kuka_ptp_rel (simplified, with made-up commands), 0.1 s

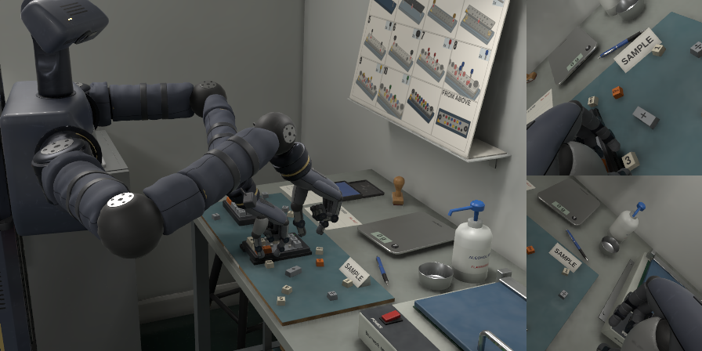R joints 105 75 -90 111 86 -73 24, 506 -345 221, -9 -1 -100, 97 21 -9, 12, tips 15 28 124, 15 66 126, 6 43 74, -10 40 66, -21 39 60. L joints 91 1 -105 96 57 -84 107, 487 -93 47, -7 0 -100, -99 -10 7, 11, tips 15 -28 125, 15 -65 125, 6 -43 74, -10 -40 66, -21 -39 59. Torso joints 577. Base. Camera 143 -1485 793, 21 91 -36, 97 -23 1

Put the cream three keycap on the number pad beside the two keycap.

R: PTP_REL {A1 -0.09, A2 0.04, A3 -0.04, A4 -0.17, A5 0.05, A6 0.13, A7 -0.19}
R: GRIP(10.8)
L: PTP_REL {A1 -0.18, A2 -0.32, A3 -0.07, A4 -0.40, A5 -0.06, A6 0.04, A7 -0.03}
